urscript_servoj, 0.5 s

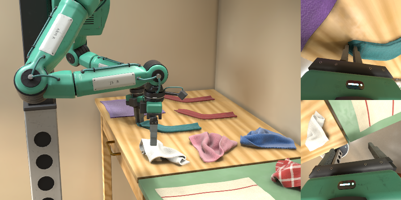R joints -40 26 26 128 36 -96 13, 223 -458 309, -2 1 -100, -25 -97 0, 110. L joints -1 25 -52 105 15 -79 89, 312 95 155, 5 -8 -100, 58 -81 9, 15. Torso joints 886. Base. Camera -136 -1748 846, 25 92 -30, 97 -26 0
servoj([-0.6914, 0.4553, 0.4467, 2.2358, 0.6269, -1.6826, 0.2204]) # right
rq_move(0) # right
servoj([-0.0145, 0.4305, -0.9021, 1.8293, 0.2589, -1.3821, 1.5450]) # left
rq_move(221) # left
set_torso([0.886])
set_base([0.000, 0.000, 0.0000])

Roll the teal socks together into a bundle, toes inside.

servoj([-0.6911, 0.4556, 0.4468, 2.2366, 0.6273, -1.6838, 0.2210]) # right
servoj([-0.0157, 0.4305, -0.9032, 1.8243, 0.2559, -1.3780, 1.5449]) # left
rq_move(233) # left
set_base([0.000, 0.000, -0.0001])
